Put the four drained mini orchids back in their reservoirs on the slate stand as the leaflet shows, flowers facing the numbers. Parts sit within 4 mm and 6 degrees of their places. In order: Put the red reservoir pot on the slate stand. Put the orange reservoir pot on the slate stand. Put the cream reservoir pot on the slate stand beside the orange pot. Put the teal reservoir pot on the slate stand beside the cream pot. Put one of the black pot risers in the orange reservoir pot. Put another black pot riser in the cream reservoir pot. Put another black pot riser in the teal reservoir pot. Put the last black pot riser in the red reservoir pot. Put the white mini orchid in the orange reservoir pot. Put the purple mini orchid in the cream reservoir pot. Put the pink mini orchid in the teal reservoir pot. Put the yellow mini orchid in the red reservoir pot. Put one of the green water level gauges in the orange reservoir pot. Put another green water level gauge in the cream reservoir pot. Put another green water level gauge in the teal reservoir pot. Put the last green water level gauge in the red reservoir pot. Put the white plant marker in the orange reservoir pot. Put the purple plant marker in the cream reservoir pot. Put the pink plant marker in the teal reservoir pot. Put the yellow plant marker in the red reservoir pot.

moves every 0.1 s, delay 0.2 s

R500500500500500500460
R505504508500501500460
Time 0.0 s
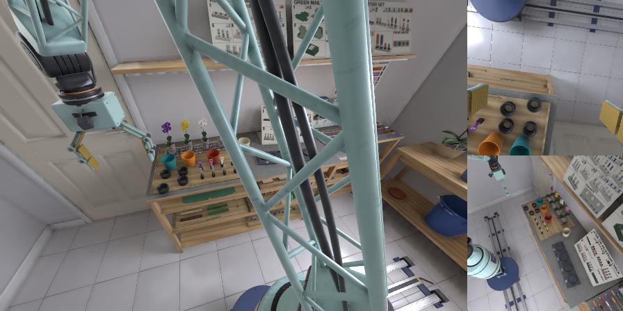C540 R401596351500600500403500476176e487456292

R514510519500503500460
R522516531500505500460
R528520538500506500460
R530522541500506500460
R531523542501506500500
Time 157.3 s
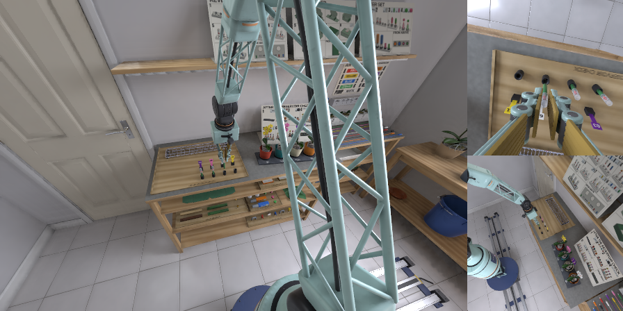C540 R487644413495598517404500471011e516465334

R511496510
R524492520
R535487527
R540486530
R543484530
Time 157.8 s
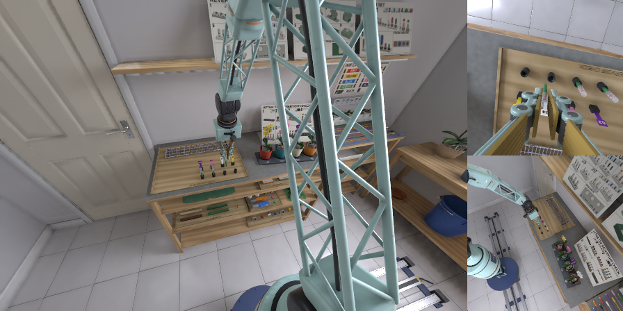C540 R492642417495598517404500471011e519465335

R544484529
R544483527
R546483525
R547483523
R547482522
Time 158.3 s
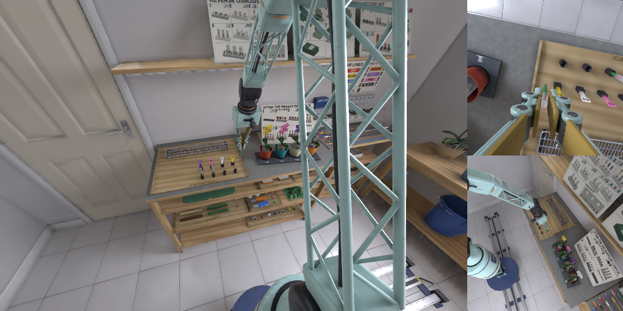C540 R514633433493599516404498471011e533465338

R547482520
R548481518
R548481515
R549481514
R549481513
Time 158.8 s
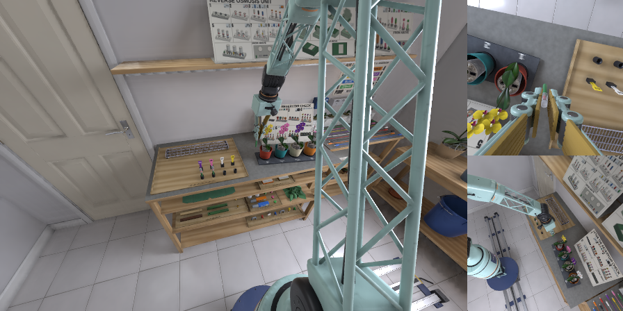C540 R540623444494598516404499471011e546465339

R550480512
R550480510
R549480510500501499500
R549480511
R550481512
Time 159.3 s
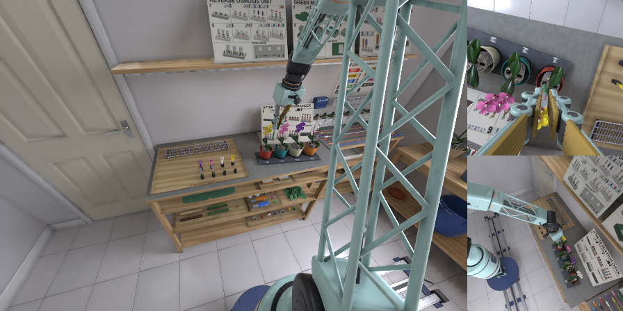C540 R567613450494598516404499471011e559465338

R550483512
R550487512
R551496512
R550508512
R543526512
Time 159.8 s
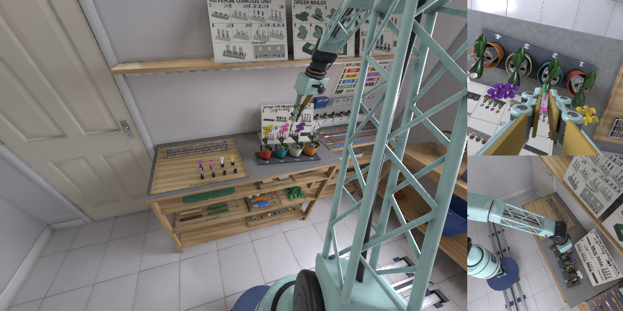C540 R597602457494599516404498471011e575469341

R534538510
R523547507
R513548504
R506541502
R501530501
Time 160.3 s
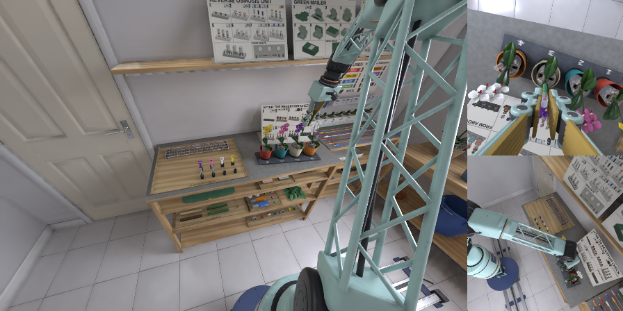C540 R615619461493599515404498471011e586480352

R499515500
R499505500
hold
hold
R499504501
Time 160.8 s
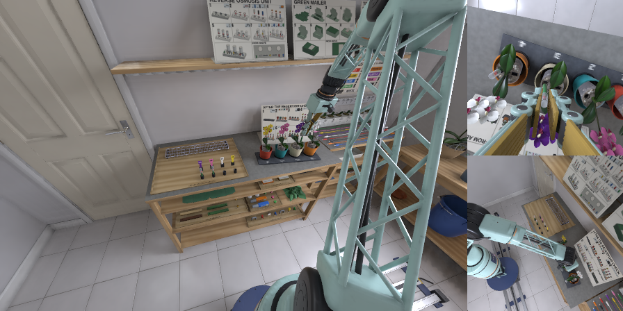C540 R617630462495598517404500472011e586482355

R499508501
R499511501501501499500
R500511500
R500513499
R500517500
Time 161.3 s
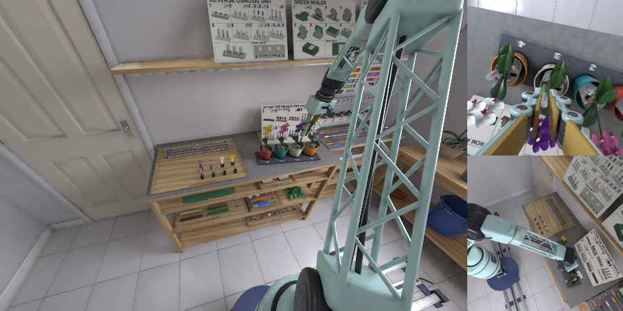C540 R616633462495598517404500472011e586484356

R500519500
R500517500
R500509500
R500502500
hold
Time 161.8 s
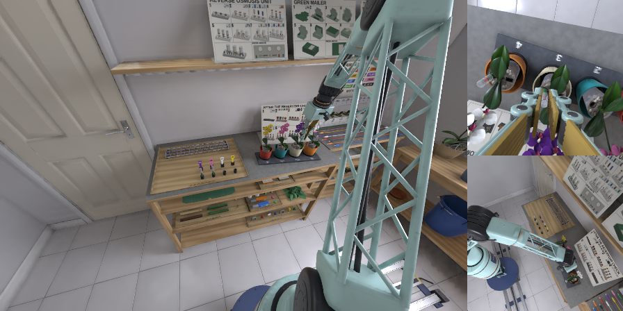C540 R616642462496598517404500472011e588487359

hold
R500501500499500500515
R500501500500500500510
hold
hold
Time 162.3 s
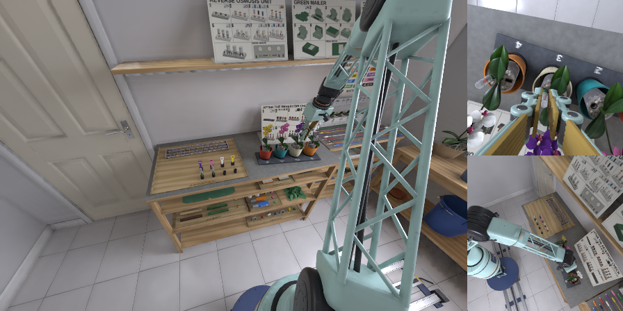C540 R616642462496598517404501472011e588487359

R500498500
R501487496
R499478492
R487479489
R473488488
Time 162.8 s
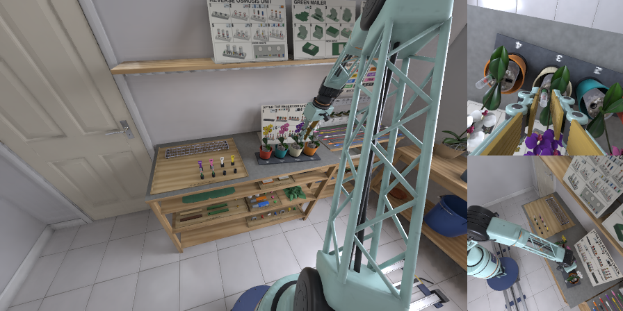C540 R616639461496598518404501472021e587484356

R460495485
R452497482
R448498482
R447499482498499501500
R448500481
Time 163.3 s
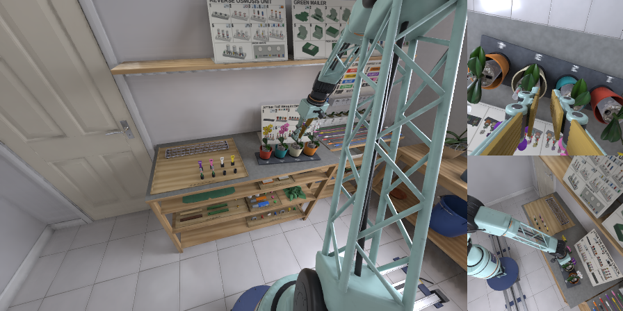C540 R598634453496598518404502473021e574475349

R448503482
R448504481
R448504481
R448505482
R448506482
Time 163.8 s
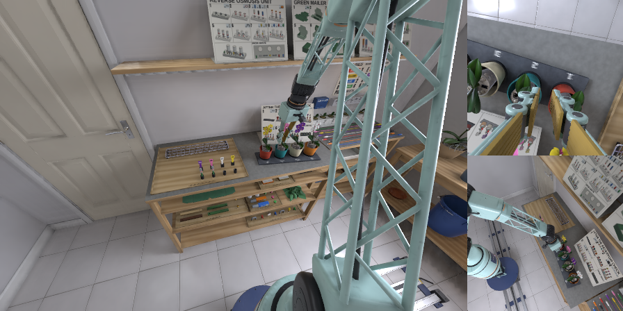C540 R570635443496598518404502472021e559469344

R448507482
R448506482
R448506482
R448507482
R448507482
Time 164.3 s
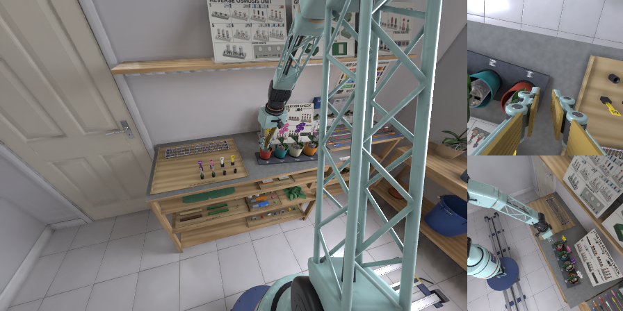C540 R544637435497598518404502472021e547466341

R448507481
R448507482
R449506482
R448507482
R447507482
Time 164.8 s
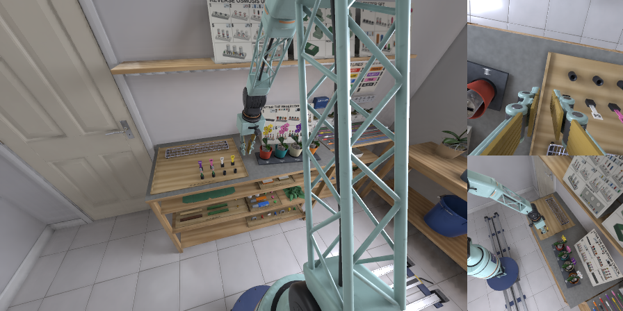C540 R516641425497598517404502472021e532465338

R448507482
R449507481
R450507482
R452506483
R461504487
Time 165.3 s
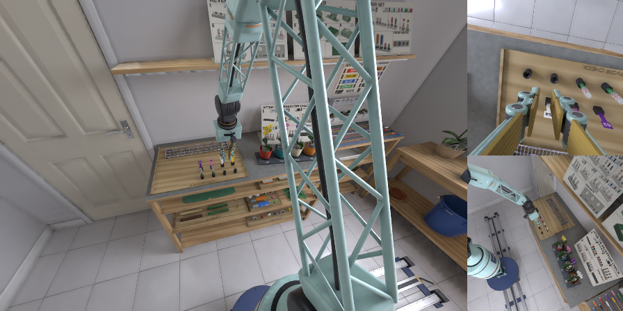C540 R486645414497598517404502472021e512466335

R472503490
R486502495
R495501499
hold
hold
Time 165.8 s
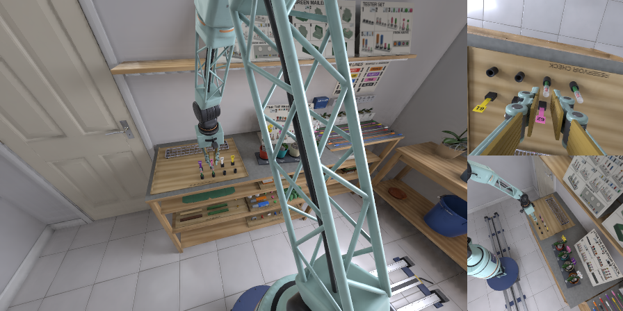C540 R470647409497598517404502472021e505468333

R500511500
R500521500
R500525500
R500520499
R500511499
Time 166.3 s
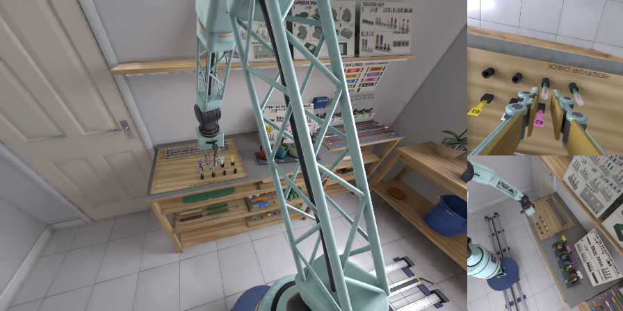C540 R470651409495599517404500472021e504470336

R500504501
hold
hold
R500501500500500501487
hold
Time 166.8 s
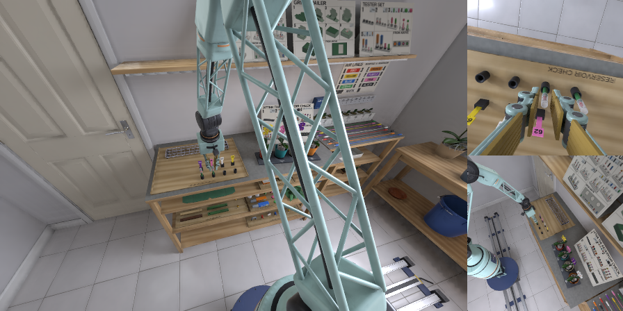C540 R470657409495598517404500472021e502473340

R500500500500500500500
hold
R500497500
R500485500500500500496
R500472500500500500504
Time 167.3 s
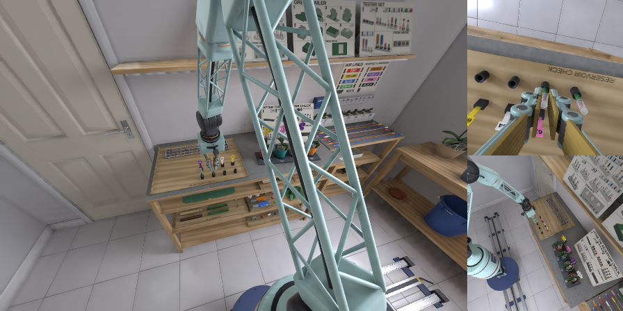C540 R470657409495598517404500472011e502473340

R500468499
R500475500
R500486500
hold
hold
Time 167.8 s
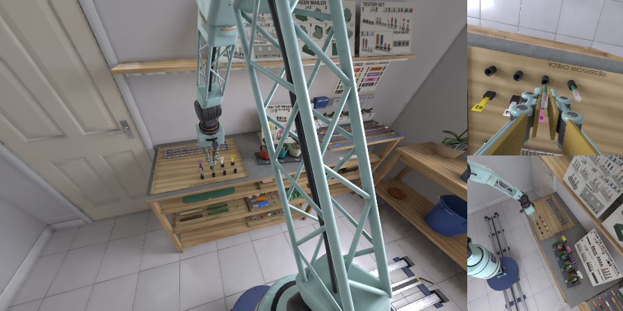C540 R470644409494598517404500472011e506466331

hold
hold
hold
R513497508
R526494516
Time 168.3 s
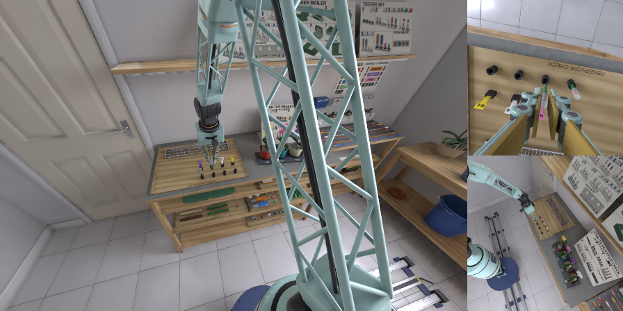C540 R470644409495598517404500472011e506466331

R537491522
R543489525
R546488526
R546488526
R546488525
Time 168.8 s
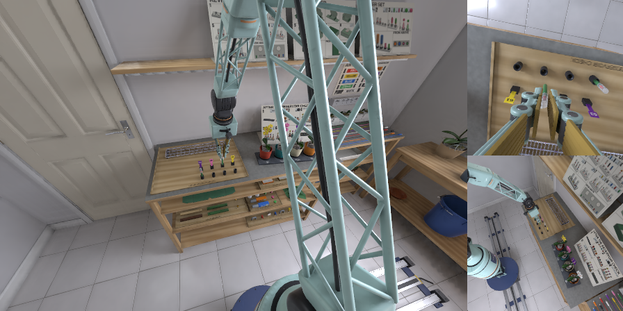C540 R487639419493598516404498471011e516465334

R547487524
R547486524
R547486523
R547485522
R547485521
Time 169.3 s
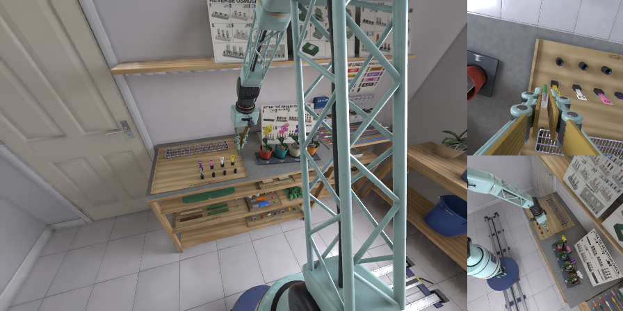C540 R512632432493598516404498471011e531464337

R547484520
R547484519
R547483519
R547483519
R547483518
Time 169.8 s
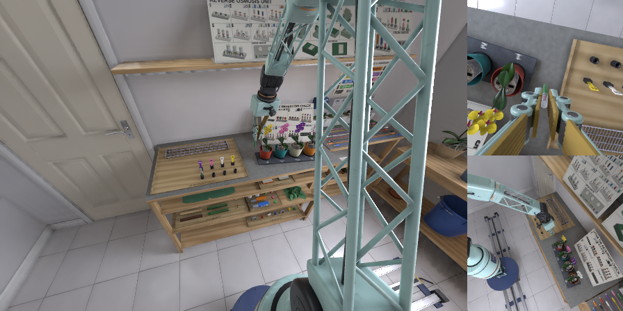C540 R538624443493598516404498471011e544464339

R548483518
R549487518
R550492518
R549502516
R549512514
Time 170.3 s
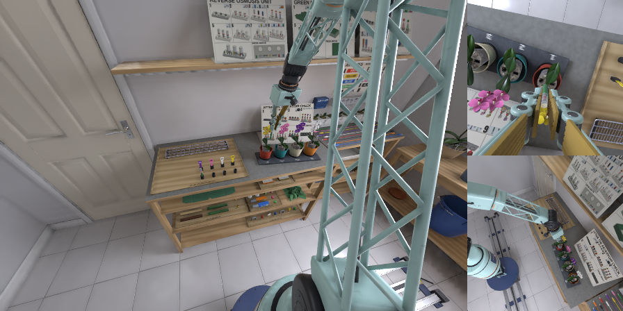C540 R566615453493599516404498471011e559467342

R545523511
R538529508
R525529505
R513525503
R504515500
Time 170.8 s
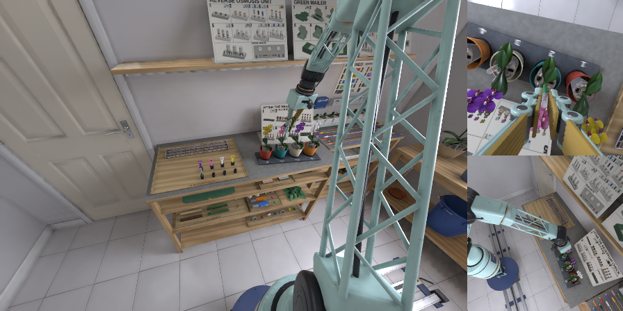C540 R588626458493599516404498471011e571475350

hold
hold
hold
hold
hold
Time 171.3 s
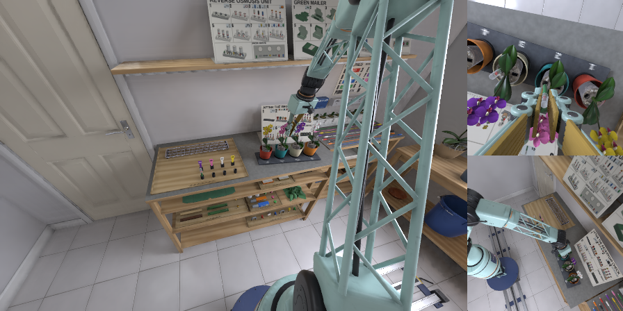C540 R589630458495598517404500472011e572476352

R500504500
R500508500
R500510501
R500511500500500499500
R500514500
R500517500
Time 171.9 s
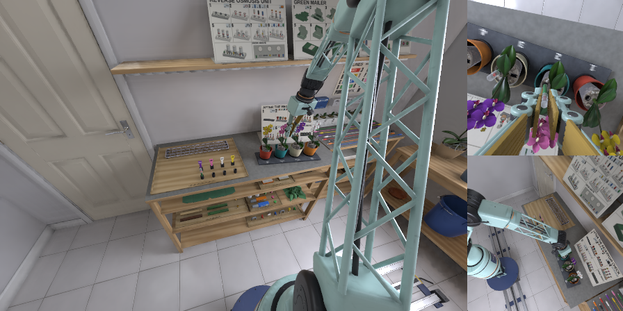C540 R589632459495598517404500472011e572477353

R500517500
R500515500
R500509500
R500504500
hold
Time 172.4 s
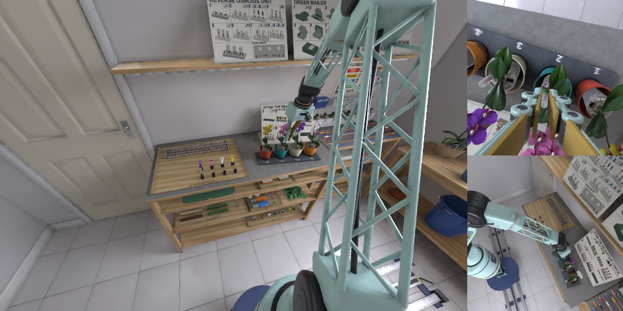C540 R589641459496599516404500472011e573481357

hold
R500500500500500500514
R500500500500500500510
hold
hold
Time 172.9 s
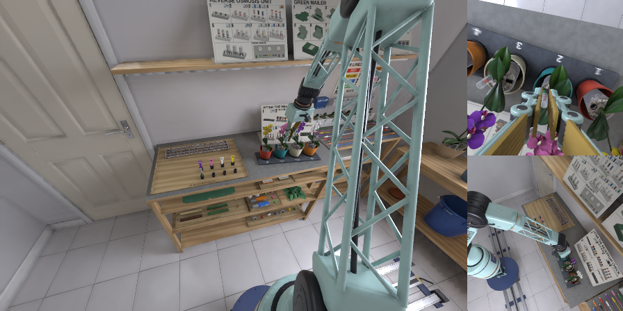C540 R589642459496598517404501472011e573481357

R500498499
R500488496
R498478492
R487479488
R473488487
